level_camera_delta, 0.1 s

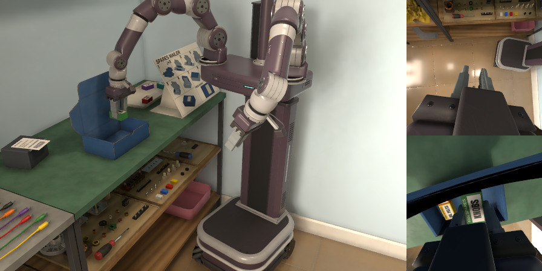R -343 608 1441, -7 100 7, 54 -2 84, 38. L 89 519 1000, -40 87 28, 64 4 77, 25. Base. Camera 731, 0 44 90, 100 0 0

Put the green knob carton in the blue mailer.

R474543474499491501490 L500500500500500500500 B500500500
